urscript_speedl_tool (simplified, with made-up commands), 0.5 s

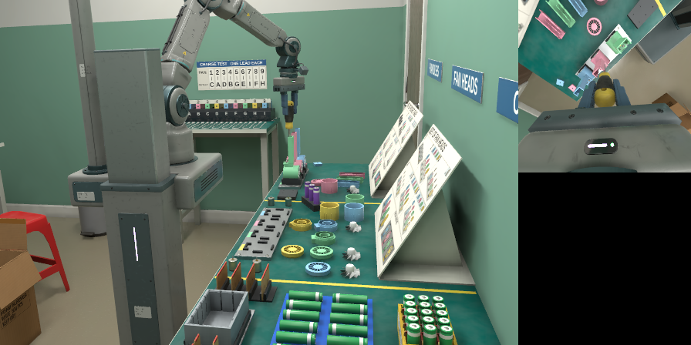R 102 227 1789, 0 100 -1, -79 0 -61, 31. Base. Camera 1285, -1 24 97, 100 4 0

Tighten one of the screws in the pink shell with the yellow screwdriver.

speedl(in_tool([-0.004, 0.008, 0.000, -0.03, 0.01, 2.01]), a=5)
rq_move(254)
set_base([0.000, 0.000, 0.000])
